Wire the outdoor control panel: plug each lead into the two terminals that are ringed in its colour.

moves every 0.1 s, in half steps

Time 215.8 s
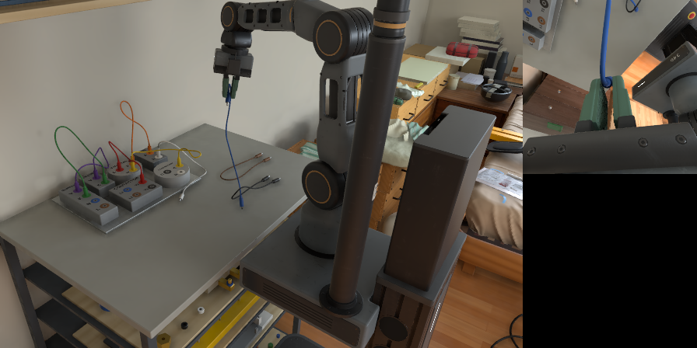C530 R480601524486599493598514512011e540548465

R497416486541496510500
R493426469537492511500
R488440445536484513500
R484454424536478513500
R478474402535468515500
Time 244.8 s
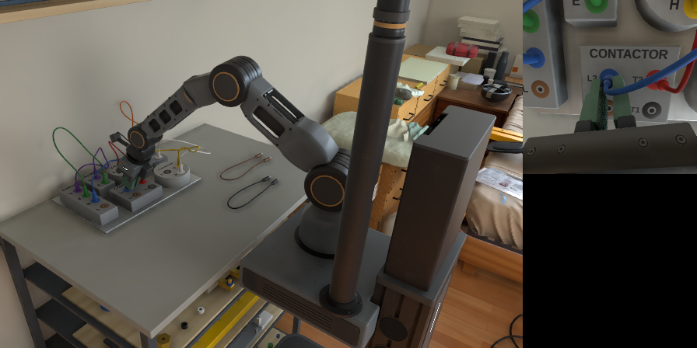C530 R407676526463591518543500590011e487580488

R504512500
R505516498
R507522499
R507524499
R507526499
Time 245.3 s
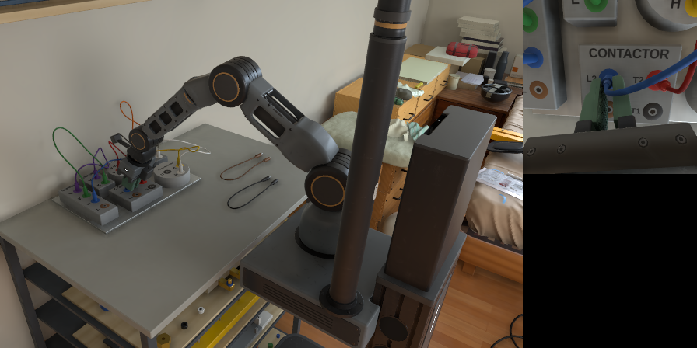C530 R407677526463591518543500590011e487581488

R507526499
R507526499
R507530499
R507532499
hold
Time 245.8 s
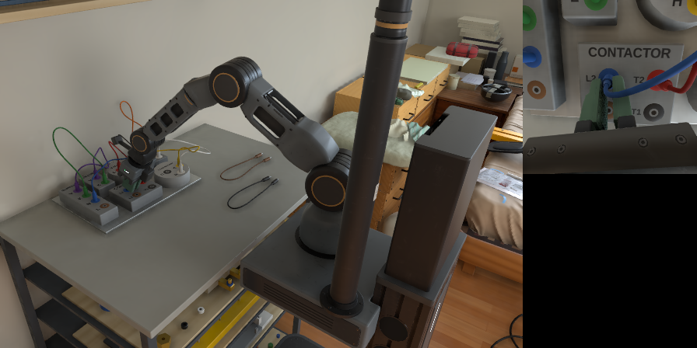C530 R407678526461590519543500590011e486581488

R507532499
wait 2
R504516500498500495500
R502502501500500500500
R501498503
R501496503
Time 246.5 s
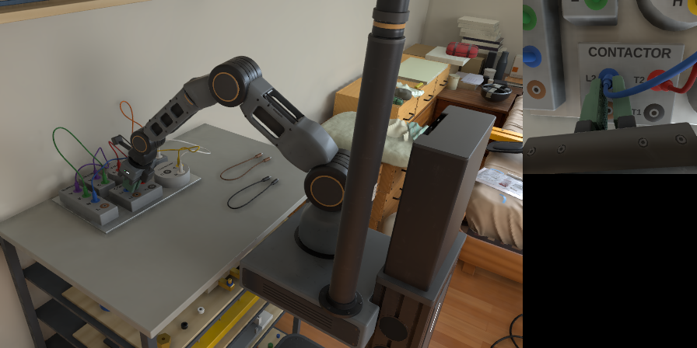C530 R407678526461590518543500590011e487581488

R501494503
hold
hold
R500500500500500500500
hold
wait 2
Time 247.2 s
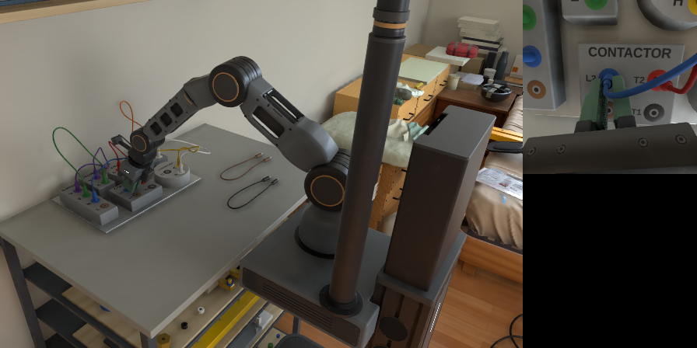C530 R407678526462591518543500590011e487581488

R502500501500500500510
R502500501500500500509
hold
hold
R500494500
R503480499502502501500
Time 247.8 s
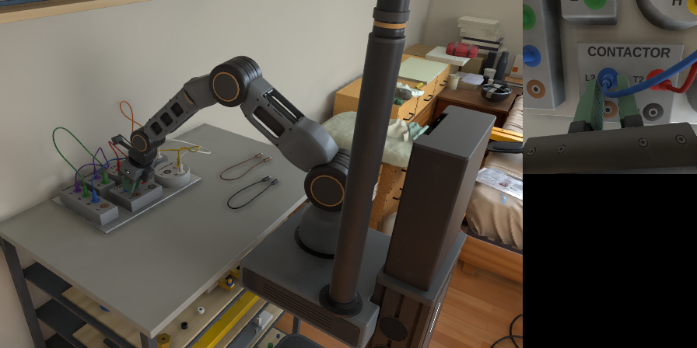C530 R407678526462591518543500590020e487580488

R510460498
R521434496
R541420500500496496511
R572422510502490486500
R601440522503482471500
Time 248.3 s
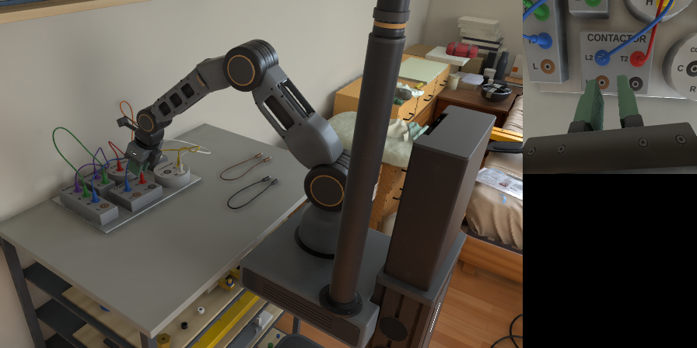C530 R416661526464592519541497591024e497569485

R619470532505474457500
R627494537506468448500
R624512540507464442500
R620520541508462438500
R614526543509460437500
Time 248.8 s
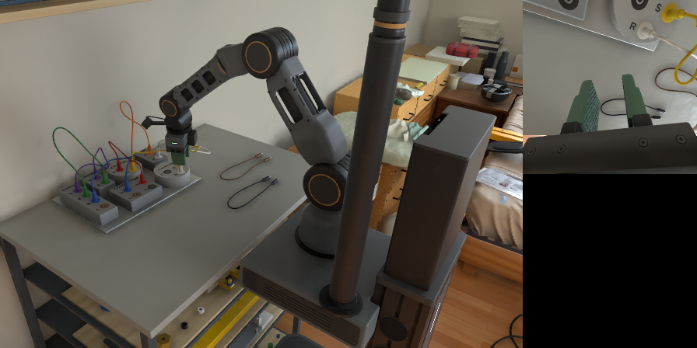C530 R448659536503598520507480598031e505563487

R609526541509460437500
R609526541509462437500
R608526542509462437500
R607526544508462438500
R613528547508462438500
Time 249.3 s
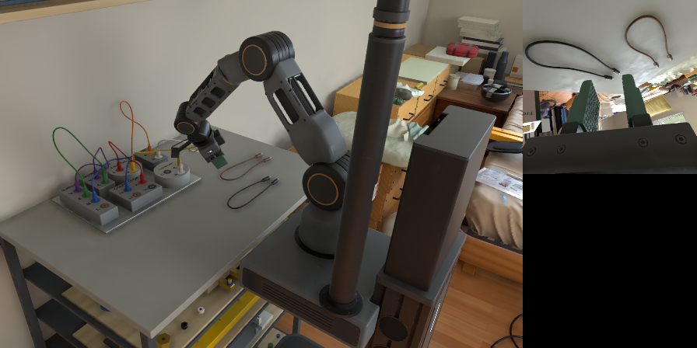C530 R476666547544582536462481590031e504567491

R616532548507462440500
R614534549507466447500
R598536545506474459500
R577536534503482471500
R549534522502490484500
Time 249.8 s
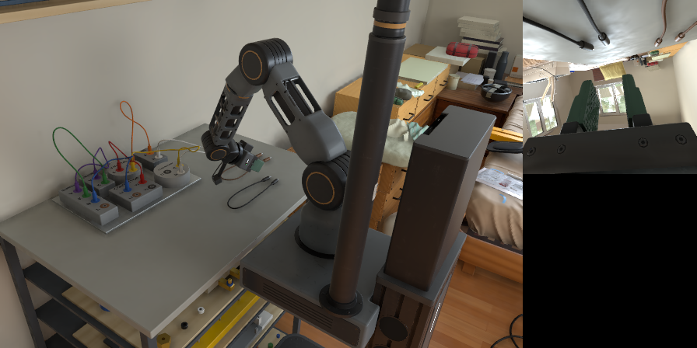C530 R502674559562558554435498576031e503573501

R525524513
R508512506
hold
hold
hold
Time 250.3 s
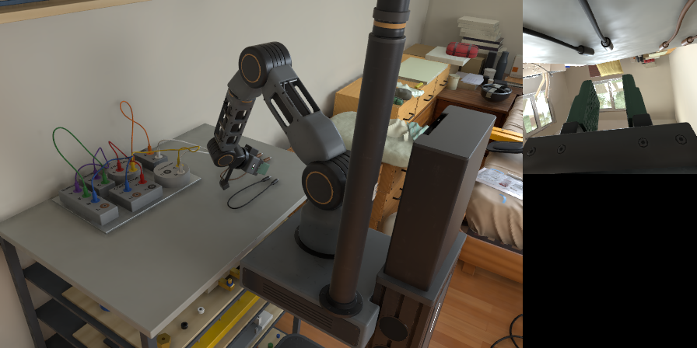C530 R505677561562556555434499575031e503575503

R506520507500498500492
R512538514500496500500
R515544517500494500500
R515538515
R512532512500496500500
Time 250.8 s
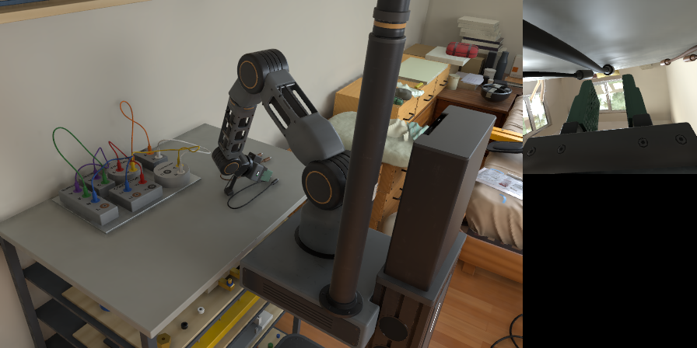C530 R509686564560556557431499573031e502581508

R509526510
R504514506500498500500
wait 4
R499502502500500500477
hold
hold
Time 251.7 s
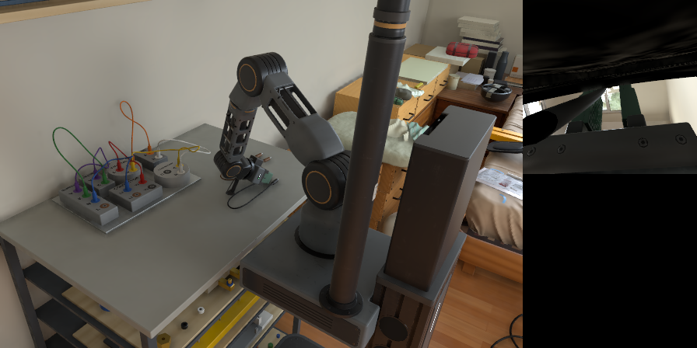C530 R509688565560555558431500572023e502583510

hold
R499502502499498502500
hold
R499502502
hold
hold
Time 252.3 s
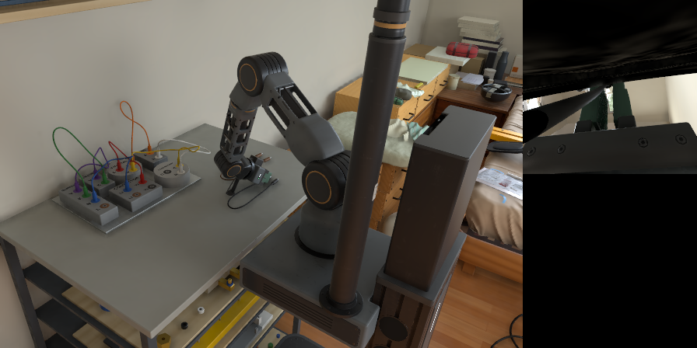C530 R509688565560556558430500572011e502583510

hold
R498488499
R494472493501502503500
R477454471501508507500
R459442448502514516500
R440438425505522526500
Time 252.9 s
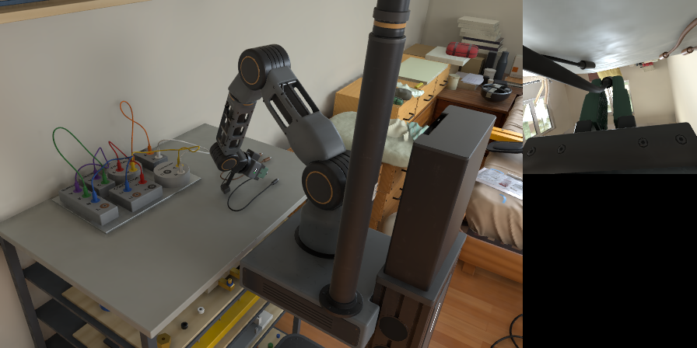C530 R505680559559559556434495575011e503575503

R430442408504532536500
R421446398506540544500
R417448397506544548500
R416452398506546552500
R416456400507548557500
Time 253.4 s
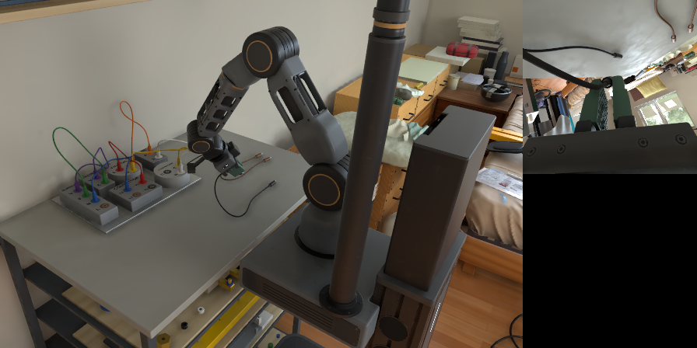C530 R485666534548577541470471591011e506562484

R413456401506550559500
R409456406506552559500
R400460422507552557500
R389464443506552559500
R384480493506550559500
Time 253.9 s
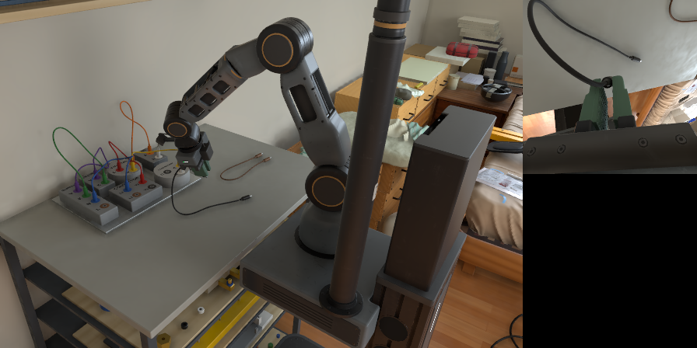C530 R460655512520593531530464589011e512556473

R386496546508550560500
R407518589508548555500
R429530614506544552500
R444536626508542549500
R450540626508538544500
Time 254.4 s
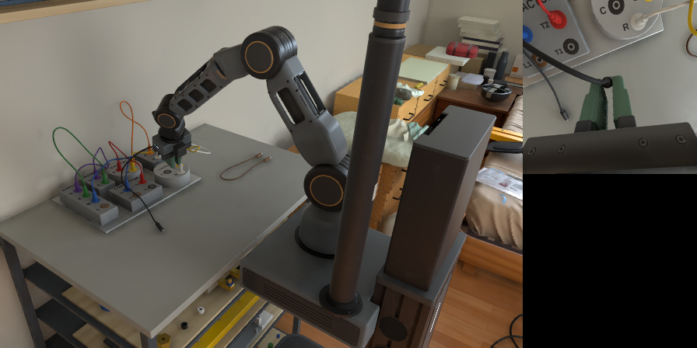C530 R438659534488593535575485564011e504563483

R458544612507530535500
R466546592505522526500
R480542559503512514500
R490532528503504508500
R498518510
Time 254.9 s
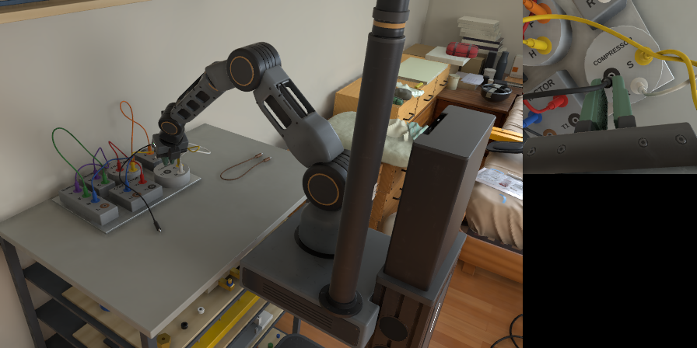C530 R430670553476588541586500550011e497574494

hold
hold
hold
R500512500
R500524500
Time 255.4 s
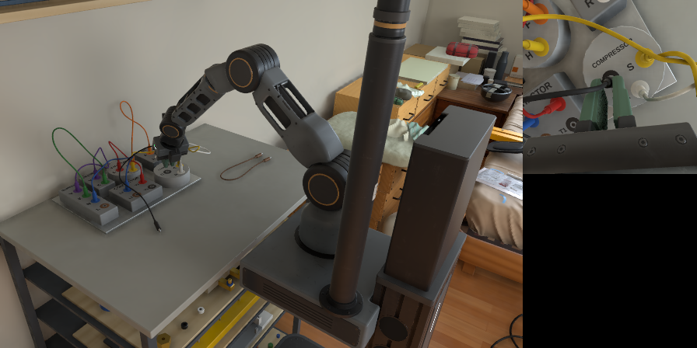C530 R430673554476588541586500550011e496575495

R500524500
R500514500
R500510500
R500510500
R502508496
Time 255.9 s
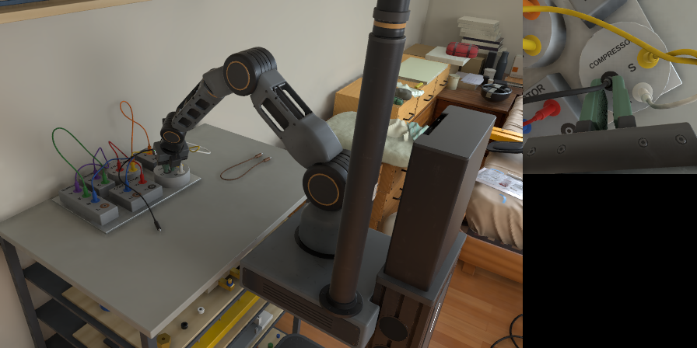C530 R430676554476588541586500550011e495577496

R505506493
hold
hold
hold
hold
R503510497
